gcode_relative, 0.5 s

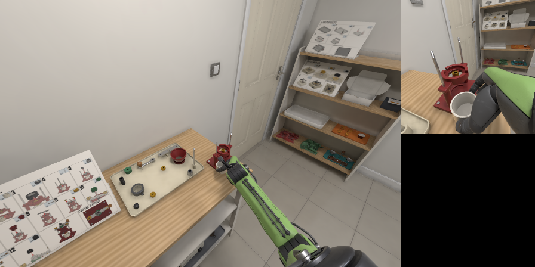R 581 -401 939, 60 21 -77, 34 -94 0, 35, tips 15 10 124, 15 76 125, 6 45 63, -10 42 56. Base. Camera 127 -40 1581, 71 -36 -61, -46 -89 0

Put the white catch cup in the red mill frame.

G91 G1 X8.3 Y-66.4 Z-24.1 A-0.2 B-1.0 C-4.5 S19.6
